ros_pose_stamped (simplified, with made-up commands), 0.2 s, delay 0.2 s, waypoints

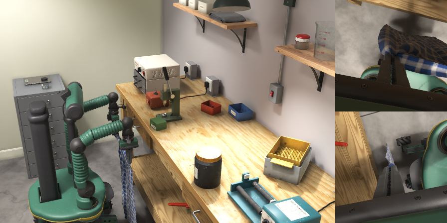R 334 -213 679, 0 0 -100, -100 0 0, 3. L 337 162 690, -1 -1 -100, 0 -100 1, 5. Base. Camera -171 -2192 1964, 32 85 -42, 93 -36 0
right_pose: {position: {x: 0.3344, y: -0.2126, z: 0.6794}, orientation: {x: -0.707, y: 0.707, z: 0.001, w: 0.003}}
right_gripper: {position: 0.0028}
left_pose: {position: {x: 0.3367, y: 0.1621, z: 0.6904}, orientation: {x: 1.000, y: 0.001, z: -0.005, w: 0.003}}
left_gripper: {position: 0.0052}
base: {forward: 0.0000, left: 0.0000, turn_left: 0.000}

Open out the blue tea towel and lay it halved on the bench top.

right_pose: {position: {x: 0.3344, y: -0.2131, z: 0.6796}, orientation: {x: -0.713, y: 0.701, z: -0.002, w: 0.003}}
right_gripper: {position: 0.0054}
left_pose: {position: {x: 0.3368, y: 0.1626, z: 0.6906}, orientation: {x: 1.000, y: 0.002, z: -0.004, w: 0.001}}
left_gripper: {position: 0.0030}
base: {forward: 0.0000, left: 0.0002, turn_left: 0.000}
